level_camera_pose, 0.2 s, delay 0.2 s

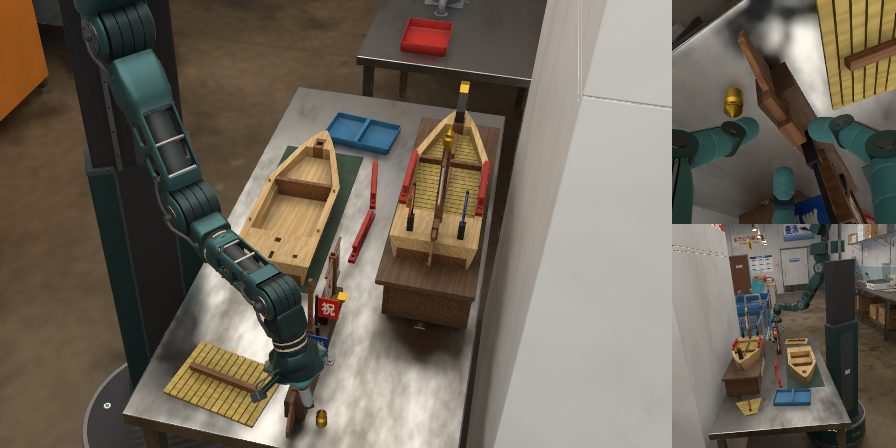R -35 1197 979, 8 93 35, -30 -31 90, 46, tips 0 -32 153, 27 16 152, -27 16 152. Base. Camera 1294, 2 64 77, 100 -2 0
R491799495508593535470469590046t500500500i500500500m500500500 B500500500

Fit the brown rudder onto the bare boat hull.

R491804495508593535470469590047
